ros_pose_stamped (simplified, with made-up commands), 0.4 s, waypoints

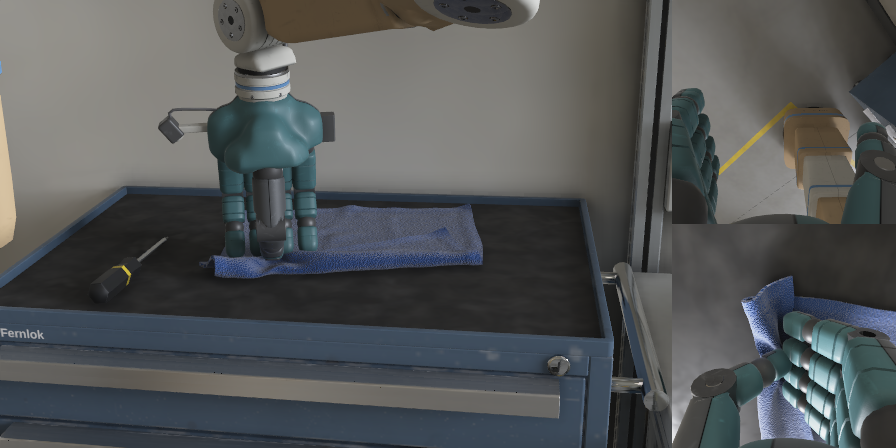R 325 -562 34, 8 -5 -100, 87 -49 10, 0, tips 0 -5 174, 43 10 181, 14 10 181, -14 10 181, -43 10 181. L 652 241 98, 0 0 -100, 0 -100 0, 156, tips 0 97 180, 43 -93 183, 14 -93 183, -14 -93 183, -43 -93 183. Camera -586 -41 407, 79 -53 -32, -56 -82 -3
right_pose: {position: {x: 0.3255, y: -0.5619, z: 0.0339}, orientation: {x: 0.862, y: 0.504, z: 0.022, w: 0.043}}
right_gripper: {position: 0.0000}
right_thumb: {thumb_x: 0.0000, thumb_y: -0.0053, thumb_z: 0.1740}
right_index: {index_x: 0.0427, index_y: 0.0098, index_z: 0.1811}
right_middle: {middle_x: 0.0142, middle_y: 0.0098, middle_z: 0.1811}
right_ring: {ring_x: -0.0142, ring_y: 0.0098, ring_z: 0.1811}
right_little: {little_x: -0.0427, little_y: 0.0097, little_z: 0.1811}
left_pose: {position: {x: 0.6523, y: 0.2411, z: 0.0977}, orientation: {x: -1.000, y: 0.000, z: 0.001, w: 0.001}}
left_gripper: {position: 0.1564}
left_thumb: {thumb_x: 0.0000, thumb_y: 0.0966, thumb_z: 0.1802}
left_index: {index_x: 0.0427, index_y: -0.0934, index_z: 0.1834}
left_middle: {middle_x: 0.0142, middle_y: -0.0934, middle_z: 0.1834}
left_ring: {ring_x: -0.0142, ring_y: -0.0934, ring_z: 0.1834}
left_little: {little_x: -0.0427, little_y: -0.0934, little_z: 0.1834}

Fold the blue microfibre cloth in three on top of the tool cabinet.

right_pose: {position: {x: 0.3233, y: -0.5600, z: 0.0337}, orientation: {x: 0.862, y: 0.504, z: 0.022, w: 0.043}}
right_thumb: {thumb_x: 0.0000, thumb_y: -0.0082, thumb_z: 0.1766}
right_index: {index_x: 0.0427, index_y: 0.0086, index_z: 0.1814}
right_middle: {middle_x: 0.0142, middle_y: 0.0087, middle_z: 0.1814}
right_ring: {ring_x: -0.0142, ring_y: 0.0087, ring_z: 0.1814}
right_little: {little_x: -0.0427, little_y: 0.0086, little_z: 0.1814}
left_pose: {position: {x: 0.6524, y: 0.2411, z: 0.0978}, orientation: {x: -1.000, y: 0.000, z: 0.001, w: 0.001}}
